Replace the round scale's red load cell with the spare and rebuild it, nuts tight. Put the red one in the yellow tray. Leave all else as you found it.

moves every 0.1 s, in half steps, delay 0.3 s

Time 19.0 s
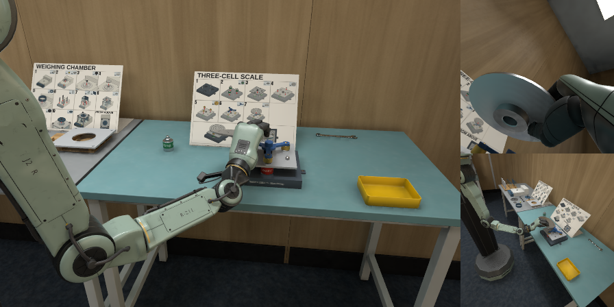C527 R517601483542524587510403522000t519542648i527560649m505561649r484562645e430609367

R458500473504516499500
R457500474504514499500
R458500473504514499500
R458502473504516499500
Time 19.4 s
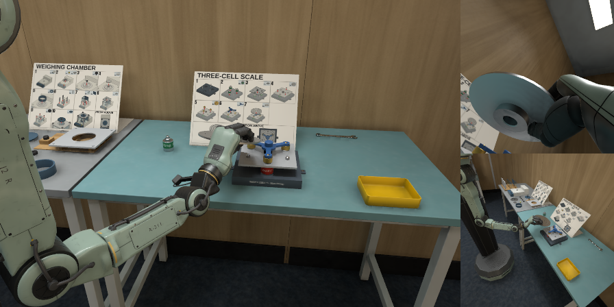C527 R506601475555521581512402518000t519542648i527560649m505561649r484562645e418610356

R454506471504518499500
R451512468504518499500
R446516465503520497500
R442524463505522496500
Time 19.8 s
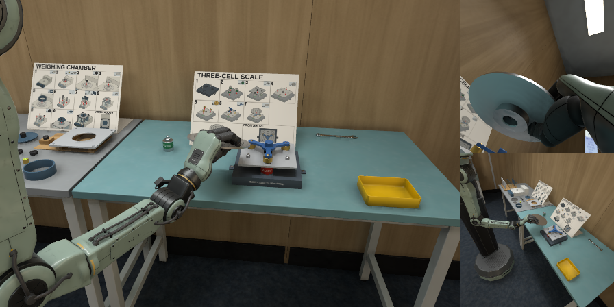C527 R496601469564519574512402514000t519542648i527560649m505561649r484562645e413610348

R441534461505522496500i500489495m500493496r501493496
R447548466503522497500
R455558473503520497500
R469562482503516497500
